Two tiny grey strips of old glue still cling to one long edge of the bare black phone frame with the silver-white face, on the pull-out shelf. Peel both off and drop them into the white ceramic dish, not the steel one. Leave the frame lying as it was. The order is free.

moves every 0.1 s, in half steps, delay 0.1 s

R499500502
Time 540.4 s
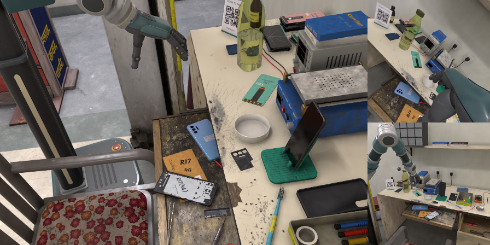C543 R473616430500600501595499532096t515488623i521606624m504606625r487607622l472604602e393511409

Rm500498500
Ri498500500m500481499r500489501l500498501
Ri496500500m500456485r500458494l502476507
Ri495500500m502444462r502436467l506446496
Rm502458456r503448447l507438468
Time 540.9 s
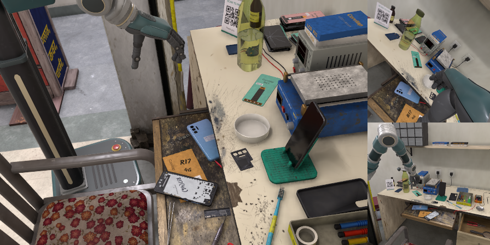C543 R473616430500600501595499532086t515488623i518605624m504573618r487578620l473590608e393511409

Ri498500500m502482468r502476456l504462454
Rm501496486l502488462
Rm500499494l500500484
Rm500500496r500501495l501500494
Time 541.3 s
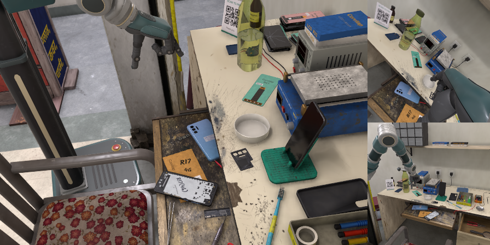C543 R473616430500600501595499532072t515488623i516605624m506544578r490540571l478539563e393511409

Rm500500497r500500498
R498498504r500500498e504498502
Rr500500498e508494506
Rr500500498e508494506
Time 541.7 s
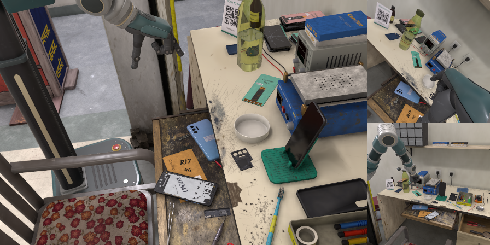C543 R473616430500600500595500532072t515488623i516605624m506544575r490540568l479539559e393511409

Re506498502
Re506498502
R499498502501500498500e506498502
Rt500502500i500499500e506496502
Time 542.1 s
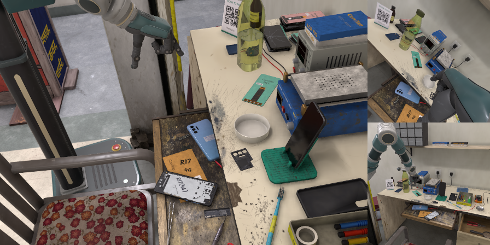C543 R473616430500600500595500532072t515488623i516605624m506544575r490540566l479539559e395509411

R500502500500504500500t500507502i500493502
R501506498500512500500t500512501i500489501
R502512494500524500500t500514500i499485498
R504516491500532500500t500511497i499488495
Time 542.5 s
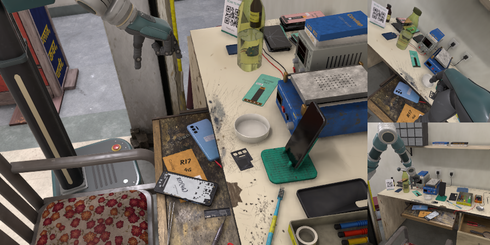C543 R473617430501600501597499526058t515497625i516596626m506544575r490540566l479539559e397508412

R505520489500536500500t500509492i500489487
R506524485500538500500t500511484i501488484
R507528479500540500500t500510485i501490488
R507534477500540500500t501511490i502490495
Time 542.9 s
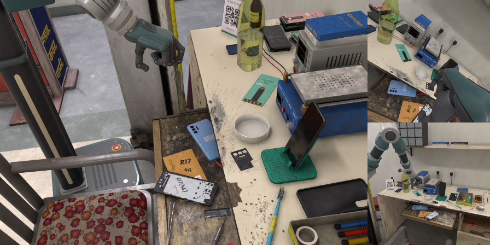C543 R475622426500600501600500500034t516512613i516578610m506544575r490540566l479539559e403507413

R508538475500538500500t501510496i500497499
R509540473498538499500t501503499i501495500
R509540473498538499500t500503500
R509542473498538499500t500501500e544536484
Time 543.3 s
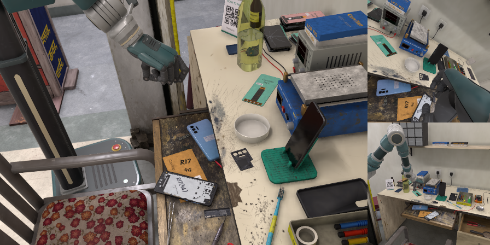C543 R477630420501600500596499471022t517521607i517572608m506544575r490540566l479539559e411511411

R510542472501538498500t500502500e544538484
R510542472501540498500t500499499e542540483
R509540473500540500500t500501500e538544481
R508542475500538500500t500501500e535548480
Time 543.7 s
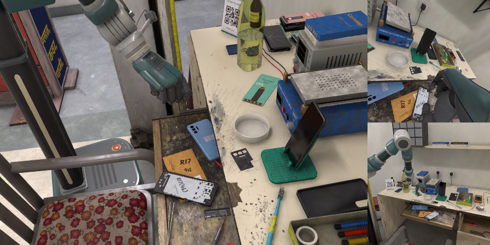C543 R479639414502600501584499445020t517522606i517570608m506544575r490540566l479539559e420519408

R508542475498538499500
R508544475498538499500
R507544477500538500500
R507546477500538500500
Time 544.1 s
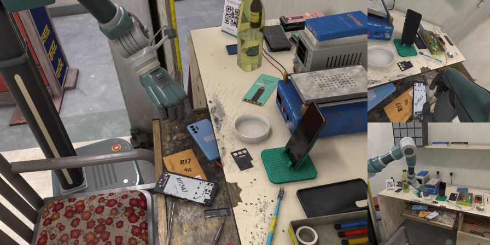C543 R481649408501600500565499424018t517524607i517570608m506544575r490540566l479539559e427529403

R507546479500538500500e515570476
R506546481500538500500e510572476
R507546483498538499500e506580476
R504548484499538497500
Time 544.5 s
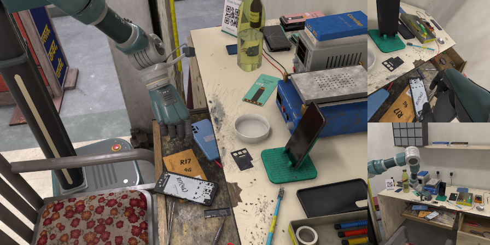C543 R483659404501600500541499409018t517524607i517570608m506544575r490540566l479539559e430544398

R504550486501540498500
R504550486500538500500
R503550488500538500500
R503550488498538499500
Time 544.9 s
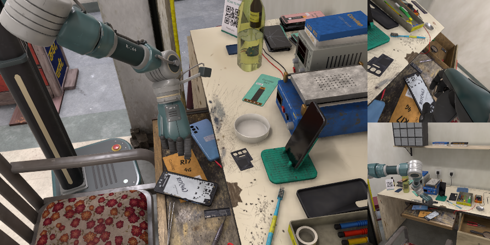C543 R484669400501600499514499401018t517524607i517570608m506544575r490540566l479539559e428564393

R505546489498538499500
R504544491500538500500
R503538493501532498500
R502534494499526497500
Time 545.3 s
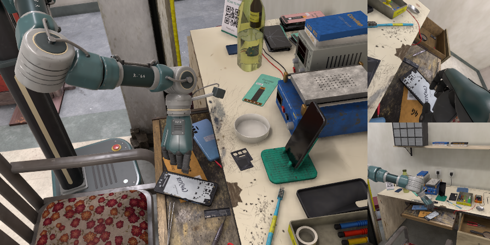C543 R485679397501600499485499401018t517524607i517570608m506544575r490540566l479539559e422589393

R502526494498516499500
R502520496
R500514496
R499510497
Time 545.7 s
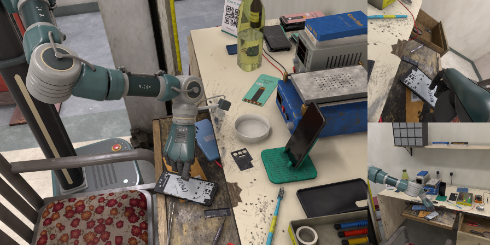C543 R486685396501600499475499403018t517524607i517570608m506544575r490540566l479539559e422599396

R499504497
hold
hold
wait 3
R497498503
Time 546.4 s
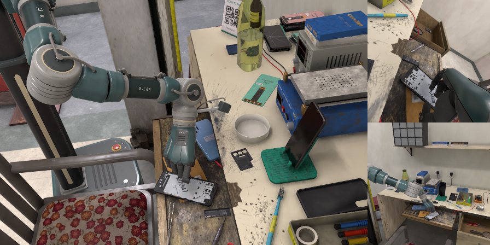C543 R486686395502600499476499403018t517524607i517570608m506544575r490540566l479539559e422600396

hold
hold
R497498501
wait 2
R494502493500502500500
R489508485
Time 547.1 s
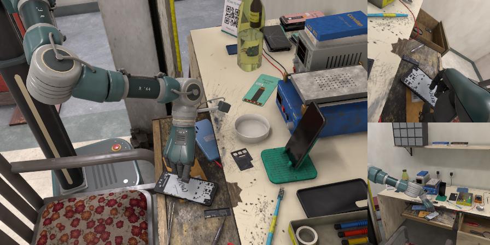C543 R486686395502600499476499403018t517524607i517570608m506544575r490540566l479539559e422600396

R486512481498504499500
R488512482
R492508488498502499500
hold
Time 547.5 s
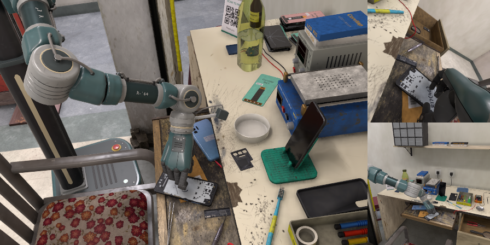C543 R484689391502600498473498404018t517524607i517570608m506544575r490540566l479539559e421600396

hold
hold
R490500493
R480504485
R471506477502500501500
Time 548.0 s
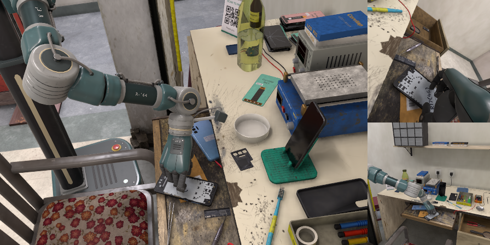C543 R482689390502600497473498404018t517524607i517570608m506544575r490540566l479539559e421600396

R468508473
R472510475
R479508483
R488504493
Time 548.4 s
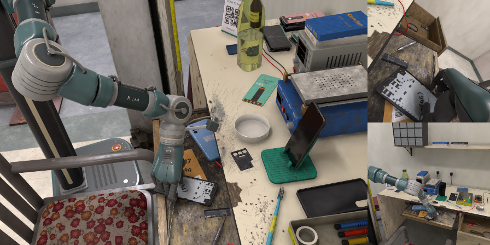C543 R477691385501600498473499404018t517524607i517570608m506544575r490540566l479539559e419595393

hold
hold
R502502501
R504508502
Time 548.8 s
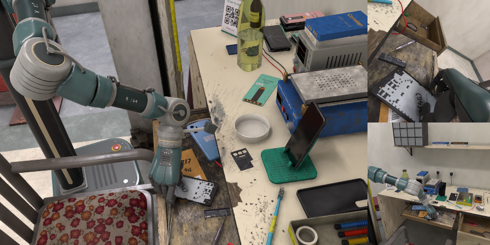C543 R476692384501600498473499404018t517524607i517570608m506544575r490540566l479539559e418594393

R501510503
R497508501
hold
R497506501t501499501
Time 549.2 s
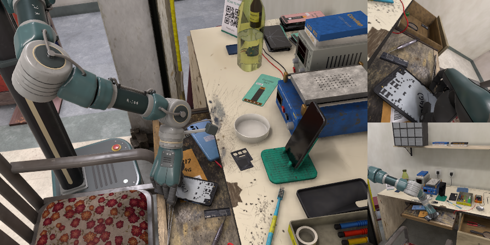C543 R477693384501600499473499404018t516524606i517570608m506544575r490540566l479539559e418596394

hold
hold
R497496501t502498502
R497488501
R500486504
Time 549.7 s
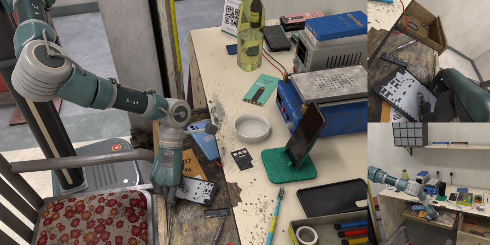C543 R477693384501600499473499404018t517524606i517570608m506544575r490540566l479539559e418596394

R500490506
R500494506t499500500
Rt499501499
hold
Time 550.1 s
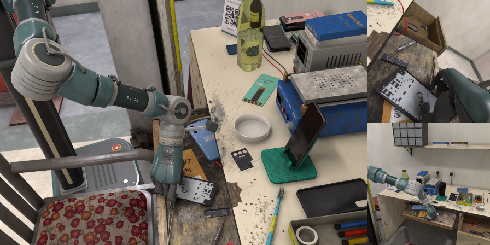C543 R477691385501600498473499404019t518523607i517570608m506544575r490540566l479539559e419594393

hold
R498500499
R496504498
R496506500
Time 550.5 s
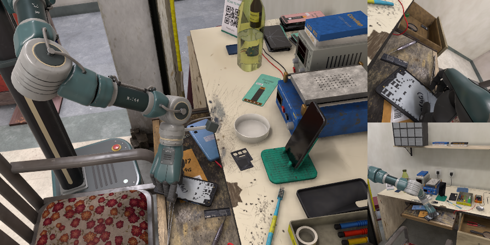C543 R477691385501600498473499404018t517524606i517570608m506544575r490540566l479539559e419595393

R497506501
R499504502
hold
hold
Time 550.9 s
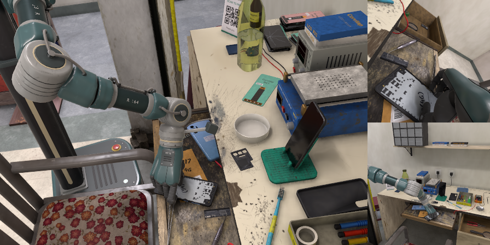C543 R477693385501600498473499404018t517524606i517570608m506544575r490540566l479539559e418596394

Ri499501500
Rt500499501
hold
Rt500502501i500497500
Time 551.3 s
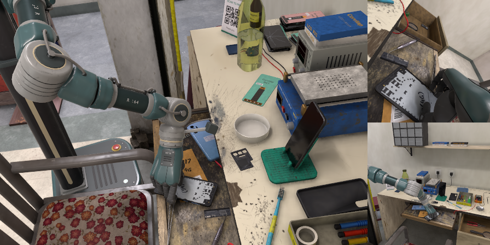C543 R477693385501600498473499404018t517524606i517570608m506544575r490540566l479539559e418596394

Rt501508500i501492500
Rt500506500i500498500
Rt500502499i500499499m500500498r500501498l500501499
Rt500500499i500500499m500500497r500500497l500501498
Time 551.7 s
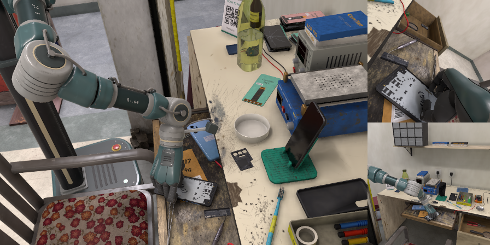C543 R477693385501600498473499404010t517530606i517566608m506544575r490540566l479539559e418596394

R497498501m500500497r500500497l500500497
Rm500500497r500500497l500500498
Rt500501500i500498500m500500497l500501498
Rm500500497r500501498
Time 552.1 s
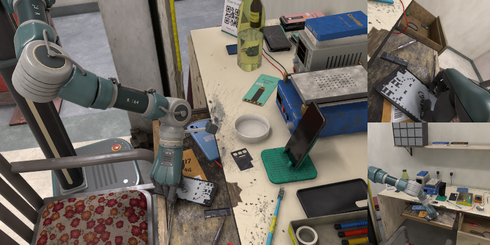C543 R477693385501600498473499404010t517529605i518565607m506544571r490540563l478539556e418596394

Rt500501501i500499501m500500504r500500504l501499504
Rt500504501i500496501
hold
Ri500496500l500500501
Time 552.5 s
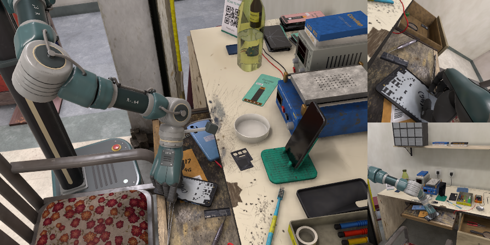C543 R477693385501600498473499404006t517532606i518562608m506544573r490540566l479539559e418596394

Rt500500499i500498499r500500499l500500499
Rt500501499i500498499m500500498r500500497l500500498
Rm500500497l500500497
Rm500500497r500500497
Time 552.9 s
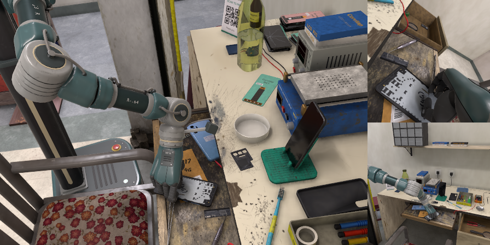C543 R477693385501600498473499404003t517534606i518560607m506544573r490540564l479539558e418596394

Rt500500501i500500501m500500502r500500502l500500502
Rt500501500i500499500m500500502r500500502l500500502
Rt500500501i500500501m500500502
Rm500500501r500500501l500500501
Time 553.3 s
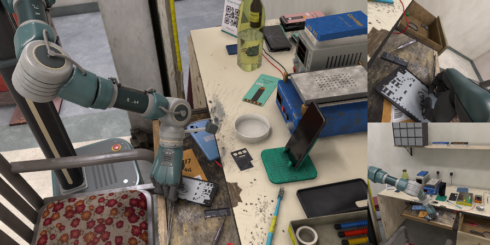C543 R477693385501600498473499404002t517535606i518559608m506543573r490540565l478539559e418596394

hold
Rm500500501
hold
Rt501500500
